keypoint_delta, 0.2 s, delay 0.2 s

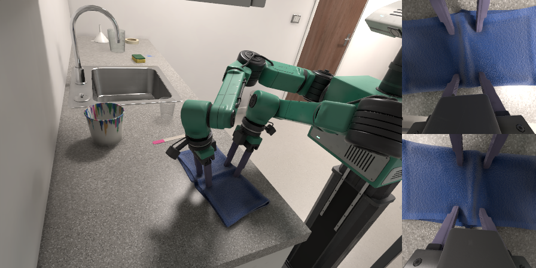R 70 488 523, 21 97 12, 49 0 -87, 44. L 161 487 575, -21 97 -12, -50 0 87, 42. Camera 507, 7 54 84, 99 -12 0

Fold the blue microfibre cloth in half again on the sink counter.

R499502503507499486492499512 L498501502511500483491500518
